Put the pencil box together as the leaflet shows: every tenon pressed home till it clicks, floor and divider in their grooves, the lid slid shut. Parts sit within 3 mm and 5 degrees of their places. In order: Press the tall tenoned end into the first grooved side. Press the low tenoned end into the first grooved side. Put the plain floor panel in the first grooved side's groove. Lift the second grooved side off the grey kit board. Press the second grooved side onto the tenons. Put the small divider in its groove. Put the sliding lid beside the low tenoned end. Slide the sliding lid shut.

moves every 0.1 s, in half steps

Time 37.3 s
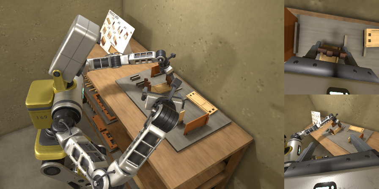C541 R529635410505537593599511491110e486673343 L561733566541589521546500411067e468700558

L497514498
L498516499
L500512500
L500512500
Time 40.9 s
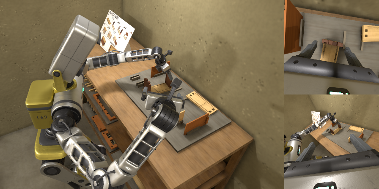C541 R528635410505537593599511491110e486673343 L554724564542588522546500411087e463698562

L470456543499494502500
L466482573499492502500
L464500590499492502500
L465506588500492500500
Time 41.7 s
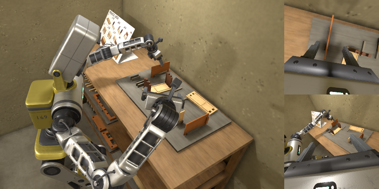C541 R528635410505537593599511491110e486673343 L540720593538589525555500417057e451694572

L493500517500498500473
hold
hold
hold
hold
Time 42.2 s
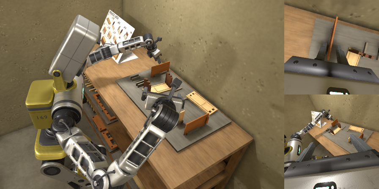C541 R528635410505537593599511491110e486673343 L539721595538589525556500417030e450694572

hold
L507514504
L512530507
L517542511
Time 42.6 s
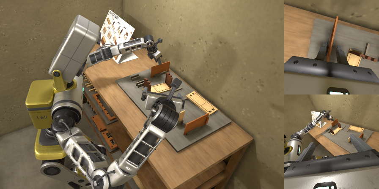C541 R529635410505537593599511491110e486673343 L541725596537589525556500417030e451695571

L518544512
L520546513
L520546513
L517542511
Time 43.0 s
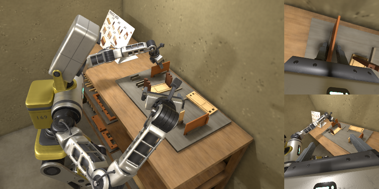C541 R529635410505537593599511491110e486673343 L545735599537589525556500417030e455697569

L516536509
L511528509
L509520505
L504510505502500501500
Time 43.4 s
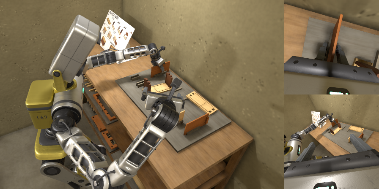C541 R528635410505537593599511491110e486673343 L547741601537589525556500417030e458699566

hold
hold
L500500500500500500470
hold
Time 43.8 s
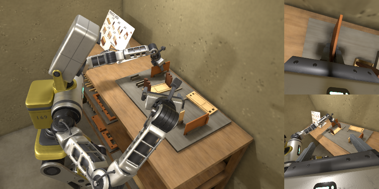C541 R528635410505537593599511491110e486673343 L548741601537589525556500417006e458699566

hold
hold
L500498500
L500488500
L500476500
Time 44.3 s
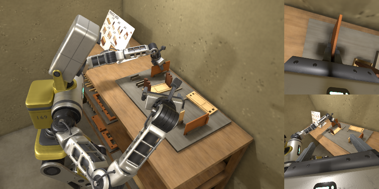C541 R529635410505537593599511491110e486673343 L548739601537589525556500417006e459698566

L500466500
L500462500
L500466500
L500476500
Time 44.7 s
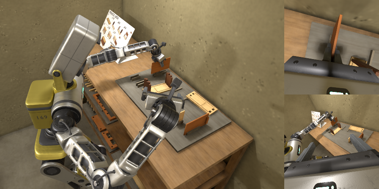C541 R528635410505537593599511491110e486673343 L547732601537589526556501417006e459695566

L500486500
hold
hold
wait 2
L497492485
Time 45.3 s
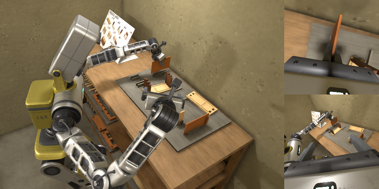C541 R528635410505537593599511491110e486673343 L547731601537589526556501417006e459695567

L493484467500502500500
L489472450500506500500e482512508
L485464437498506499500e481510510
L485460428498506499500
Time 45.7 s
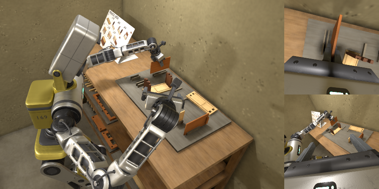C541 R529635410505537593599511491110e486673343 L545725591538589524553500415006e455697569

L484458425500506500500
L484460422500508500500
L483462424499508502500
L483468424497506501500
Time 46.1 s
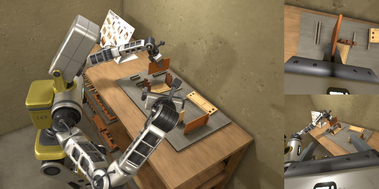C541 R528635410505537593599511491110e486673343 L542716574540589523549501413006e454696570

L485474428498506499500
L490490449
L493504467499504502500
L497508485
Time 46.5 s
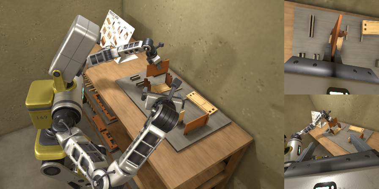C541 R528635410505537593599511491110e486673343 L539714562541589521546500411006e455696569

L500504496
hold
hold
L498508499
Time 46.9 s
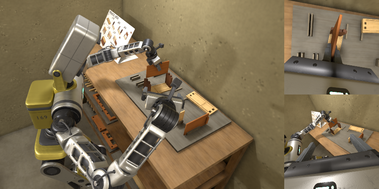C541 R528635410505537593599511491110e486673343 L539714562540589520545500411006e455697569

L498514499
L500516500
L500514500
hold
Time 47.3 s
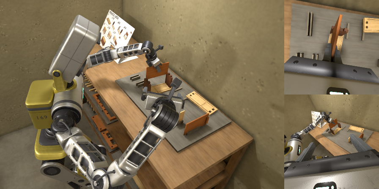C541 R528635410505537593599511491110e486673343 L539718562541589521545500411006e454698569

hold
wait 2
L500500500
L500502500
L500514500
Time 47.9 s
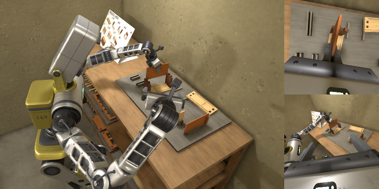C541 R528635410505537593599511491110e486673343 L539718562540589520545500411006e454698569

L500530500
L500540500
L500542500
L500542500
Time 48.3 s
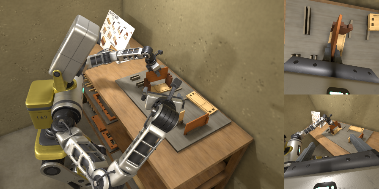C541 R528635410505537593599511491110e486673343 L539727562540589520545500411006e452701570

L500542500
L500542500
L500540500
L500530500
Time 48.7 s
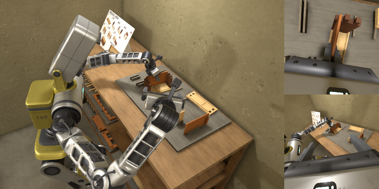C541 R528635410505537593599511491110e486673343 L539736562540589520545500411006e450704569

L500522500
L500516500
L500512500
L501506498
hold
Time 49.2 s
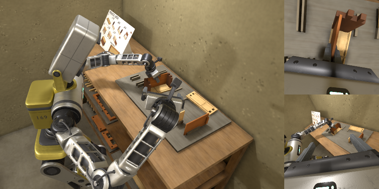C541 R528635410505537593599511491110e486673343 L539739562540589520545500411006e449706569

hold
L500506500500500500520
hold
hold
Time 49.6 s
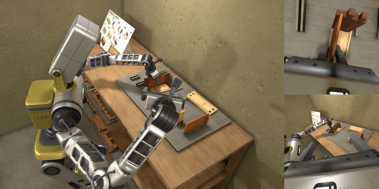C541 R529635410505537593599511491110e486673343 L539740562540589520545500411026e449706569

hold
L495488497
L488472493
L479452488
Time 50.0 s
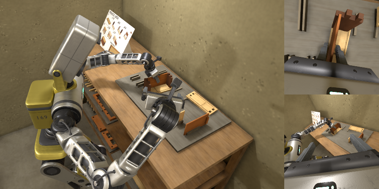C541 R529635410505537593599511491110e486673343 L537735561540589520545500411026e449705570

L469434485
L471424486
L478418490
L487428495500500500500
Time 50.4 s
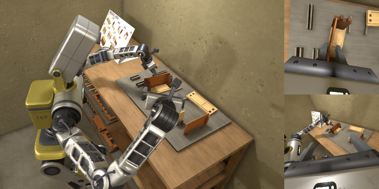C541 R528635410505537593599511491110e486673343 L532718558541589521545500411026e448700572

L495446497
L501468498
L500486500
hold
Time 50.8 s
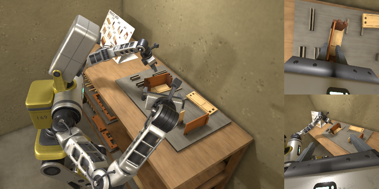C541 R529635410505537593599511491110e486673343 L531712558541589521545500411026e450697572

hold
hold
B500500498
B500500490
B500500480
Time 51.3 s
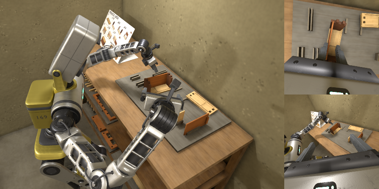C541 R528635408506537593599511489110e485673342 L533713556541589520544500410026e451697571

L502500497 B500500469
R499500497 B500500459
B500500450
L501500498 B500500442
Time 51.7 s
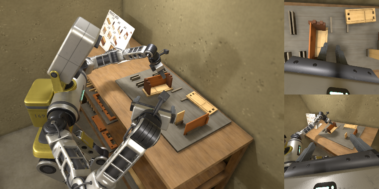C541 R521635393519537591596511476110e472673335 L547713538543589514531500405026e466697566

B500500435
B500500430
R498500499 B500500426
R498500499 B500500423
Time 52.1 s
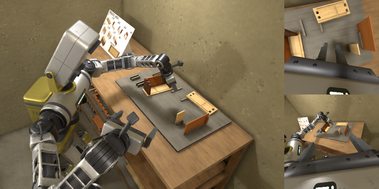C541 R506635371538537585589511455110e446673325 L563713507545589504510500400026e489697552

L501500498 B500500422
B500500422
B500500423
R500500500 B500500427
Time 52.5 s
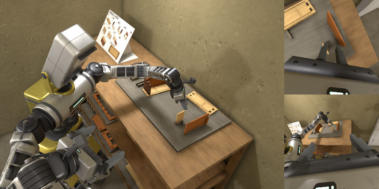C541 R484635351557537573576511435110e415673321 L572713470545589494486500401026e511697531

B500500432
B500500438
L499500502 B500500445
R502500501 B500500453
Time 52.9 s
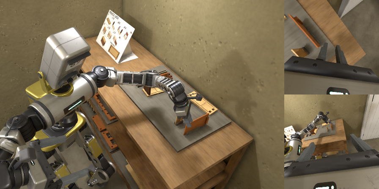C541 R465635340569537561562511423110e390673323 L573713441543589486468500405026e525697511

L501500503 B500500462
B500500472
R502500501 L501500503 B500500483
R503500502 L501500503 B500500493
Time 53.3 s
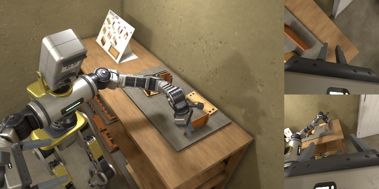C541 R457635337574537556557511418110e379673326 L572713429542589482461500408026e530697501

L501500503
hold
hold
hold
L504496518500502500540
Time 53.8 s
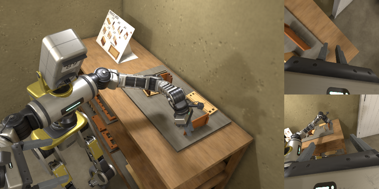C541 R457635337574537556557511418110e379673326 L572713430542589482461500408026e530697501

L508492539500504500540
L513496562498508499540
L517504580498510499540
L519510590499510497500
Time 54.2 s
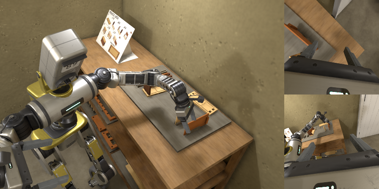C541 R457635337574537556557511418110e379673326 L574712443541589479456500410098e526695514

L519512593499512497500
L520514596498512499500
L520516596498512499500
L520520596500512500500
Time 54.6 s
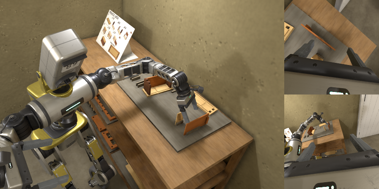C541 R457635337574537556557511418110e379673326 L579715463541588475448499415104e515686534

L519520593500512500500
L519520593499510497500
L520520596499510497500
L520522596498512499500
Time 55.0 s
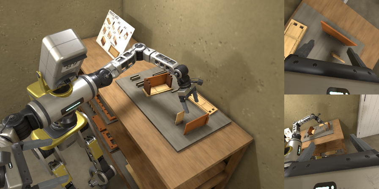C541 R457635337574537556557511418110e379673326 L583720484539587471441500419104e504671544

L521524594498512499500
L521524594499512497500
L519524593499512497500
L519526593501512498500
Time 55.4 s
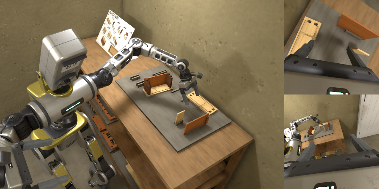C541 R457635337574537556557511418110e379673326 L587725505538586466434499425104e499667547

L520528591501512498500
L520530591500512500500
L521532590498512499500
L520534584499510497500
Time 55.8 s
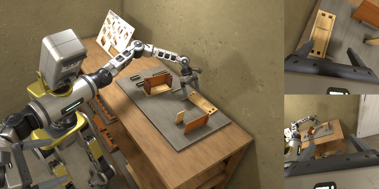C541 R457635337574537556557511418110e379673326 L592732525535586462427499431104e502671546

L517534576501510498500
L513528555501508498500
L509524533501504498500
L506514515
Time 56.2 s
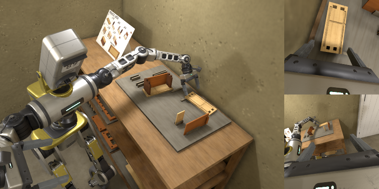C541 R457635337574537556557511418110e379673326 L595738537534585460424500435104e507678542

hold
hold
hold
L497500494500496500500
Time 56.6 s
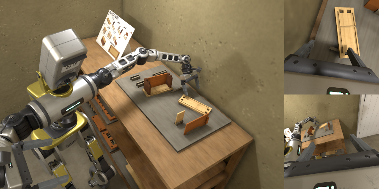C541 R457635337574537556557511418110e379673326 L595738538534585460424500435104e508679542

L492500482500490500500
L482500470503484499500
L476500461501478498500
L474500456501476498500
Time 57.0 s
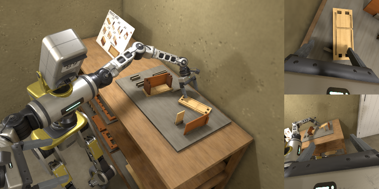C541 R457635337574537556557511418110e379673326 L592739532539585465432501427104e501671546

L477502460500478500500e473468512
L483500468500484500500e480478507
L488498480500490500500e489486503
L494500490500496500500
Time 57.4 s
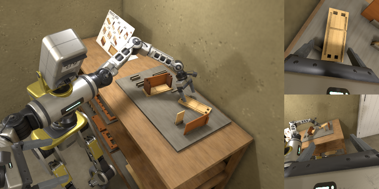C541 R457635337574537556557511418110e379673326 L588739525543585471442502419104e497665548

L499500497
hold
hold
L500512491500496500500
L502526485500494500500
